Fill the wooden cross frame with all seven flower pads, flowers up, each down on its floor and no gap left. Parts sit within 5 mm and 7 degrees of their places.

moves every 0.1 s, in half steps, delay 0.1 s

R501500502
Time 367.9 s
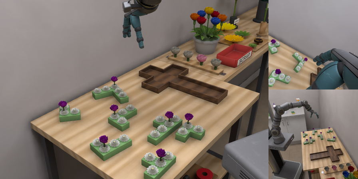C530 R499578460500600500456500590081t513490603i518589604m503590605e589531417

R500500500498500501500
R494506490493500504500
R484518473486500509500
R472532452473502516500
R460544429461504524500
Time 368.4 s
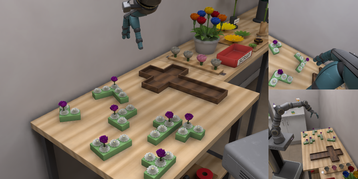C530 R497580458497600496456503590081t513490603i518589604m503590605e589532417

R449552405445508532500
R440556383431514537500
R435552367418524540500
R432544354408534542500
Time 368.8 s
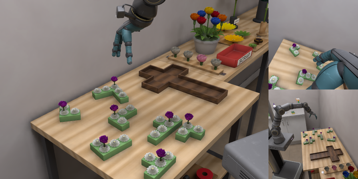C530 R488588441480592467458522588081t513490603i518589604m503590605e588532418

R433536352396546541500e488506505
R436526357386558538500e486506505
R440516374377574534500e486508505
R448514401373588525500e487510509
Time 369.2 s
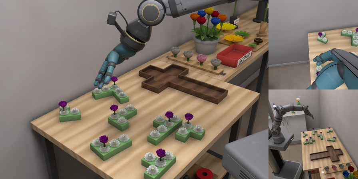C530 R476593416449555433470561573081t513490603i518589604m503590605e586533419

R459520432371600514500e487510511
R472532462377606506500e487510511
R482540490397604502500e486510507
R488536514417606503500e485510505
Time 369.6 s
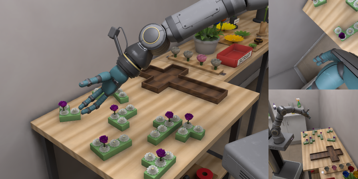C530 R468595405413505451491596526081t513490603i518589604m503590605e583535421

R499536531424614498500e483512504
R521546540425624488500e482512508
R555566538424628476500e481514510
R589582525429626462500e483514510
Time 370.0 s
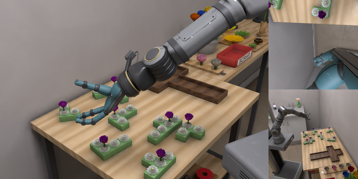C530 R467601411401498513496599485081t513490603i518589604m503590605e581537422

R618592506437620452500e483514510
R639590486448608444500e483514510
R652578468457596440500e485514511
R652560458467582441500e487514509
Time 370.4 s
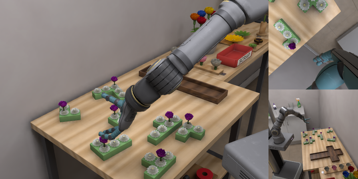C530 R486616414432534565499588453081t513490603i518589604m503590605e578539423

R643544454475568443500e489512510
R628526455480554448500e490510508
R606514460484540455500e492508506
R582506468489528467500e495506505
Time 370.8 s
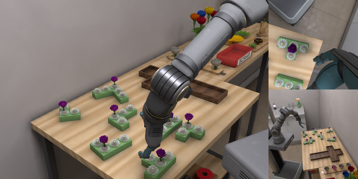C530 R510625407473559576505580440081t513490603i518589604m503590605e577541425

R552502480493518478500
R527498490497510487500
R511498496
hold
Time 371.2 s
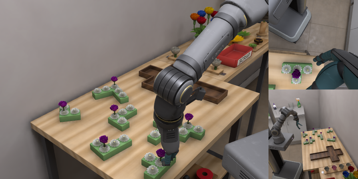C530 R519625403489564576509577436081t513490603i518589604m503590605e576541425

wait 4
R501498504
R503498505
hold
hold
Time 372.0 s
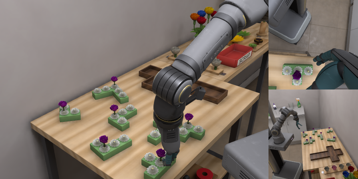C530 R519625403490564576509577436081t513490603i518589604m503590605e576541425

hold
R501500502t500502501i500498501m500498500
R501502502t500507501i500493501m500492500
R501504502t500511501i500489501m500488500
R500508502t500512500i500488500m500488500
R500510502t500512500i500489500m500488500
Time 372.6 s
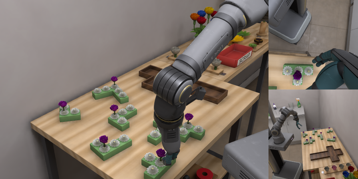C530 R519626403490564576509577436070t513498605i518580606m503581605e576541425

R500512502t500512500i500489500m500488500
R502514500t500513500i500488500m500488500
R502516500t500512500i500489500m500488500
R502516500t500505500i500498500m500499500
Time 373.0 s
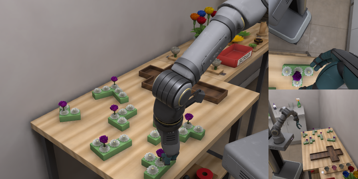C530 R519628403490564576509577436042t513512605i518566605m504567605e575542425

R500518502t501518497i500490498m500495499
R500518502t500501500i500497500m500497500
R500518502t500506499i500493499m500495499
R499518504t501516495i499487497m500491498
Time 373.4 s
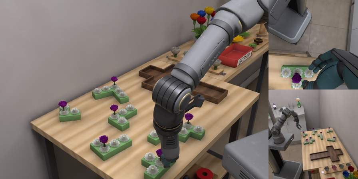C530 R519631403490564576509577436025t513523604i518559605m504561605e574544425

R501518504t500497500i500501500m500499500
R501518506
R501516506t499488503m500504501
R500514508
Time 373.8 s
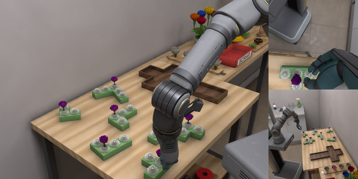C530 R519634404490564576509577436023t513522603i517558605m504558605e572545426

R499514512
R499520520
R497530530
R497536540
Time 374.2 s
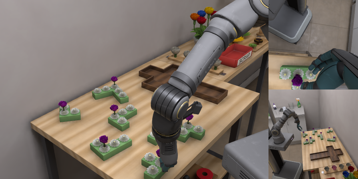C530 R519637406490564576509577436029t512518605i518559605m503560605e572546427

R495540546
R496534542
R498528534
R499516522
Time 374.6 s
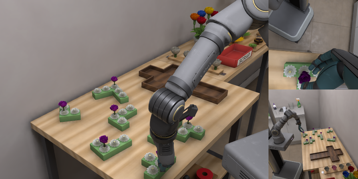C530 R518643412490564576509577436029t512518605i518559605m503560605e571549429

hold
hold
hold
hold
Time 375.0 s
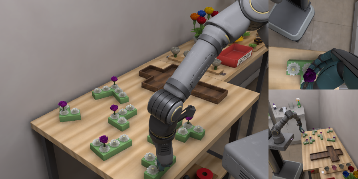C530 R517645414490564576509577436029t512518605i518559605m503560605e570549430

R502500500t500507499i500496500m500496500
hold
Rt500506500m500496500
R502500500t500504500i500496500m500496500
Rt500498500i500496500m500496500
Rm500495500
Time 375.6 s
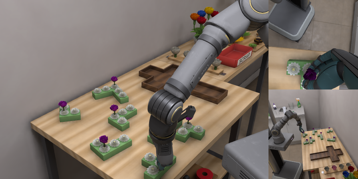C530 R518645414490564576509577436019t512524605i518555605m503555605e570549430

Rt501504499i500499500m500500499
R502496500t501510498i500499499
R501478502
R501454504i500497499m500499500
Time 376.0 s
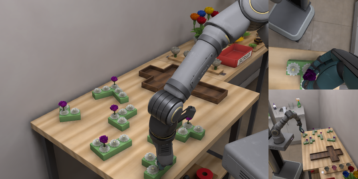C530 R518645414490564576509577436018t513524604i518555605m503555605e571549430

R506422516500496502500t500506499m500497500
R515396532500490502500t500505499
R526392562500478500500m500497499e596442513
R535404593502466500500i500495499e611448516
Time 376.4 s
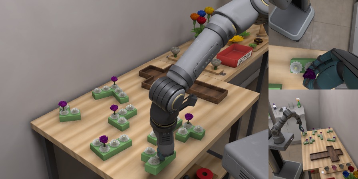C530 R518632417487564575510576436016t512526604i518555605m503554605e581541430

R544434626502454499500
R549462649502446500500
R557484666502442500500
R568494673504440501500
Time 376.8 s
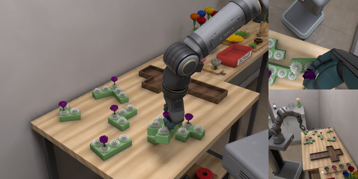C530 R524622436468564570525577441015t512526604i518554605m503554605e600536435

R585498668504440501500e639522548
R599500662504440501500
R602500656503440503500
R597498655503440503500t501506499i499496499
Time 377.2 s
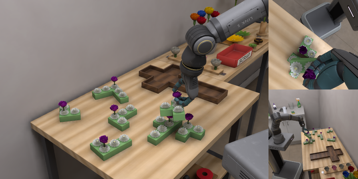C530 R537622462447563556543578454015t512526604i518554605m503554605e622541443

R590498657503438503500
R583500662503438503500
R578500665503438503500
R575502666501440502500
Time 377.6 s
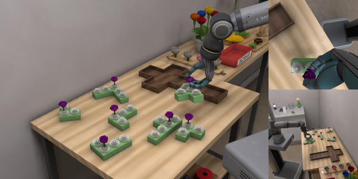C530 R550621487429561536554579471015t512526604i518554605m503554605e639555449

R575502666502440500500
R574506664502440500500
R568520654501442502500
R561536640501448502500
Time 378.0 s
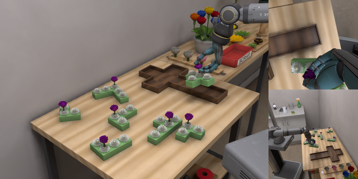C530 R562622512421560511560580491015t512526604i518554605m503554605e640569456

R549552614501456502500
R537558587502466500500
R524550555502478500500
R511536529
